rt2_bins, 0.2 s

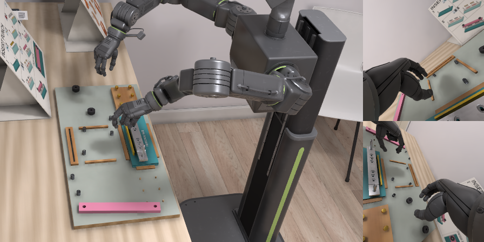R 535 -202 173, 0 0 -100, 77 64 0, 30, tips 12 18 104, 20 60 105, 5 60 105, -9 33 55, -18 33 50. L 519 34 126, 29 -2 -96, -96 -3 -29, 32, tips 12 -17 104, 20 -61 105, 5 -62 106, -8 -34 56, -18 -33 50. Base. Camera 827 1305 1208, -29 -73 -62, -96 26 14

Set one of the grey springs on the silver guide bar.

0 128 128 128 128 128 128 161 128 128 128 128 128 128 128 128 128 128 128 128 128 128 128 128 128 128 128 128 128 152 128 128 128 128 126 129 128 129 127 128 128 128 128 128 128 128 128 128
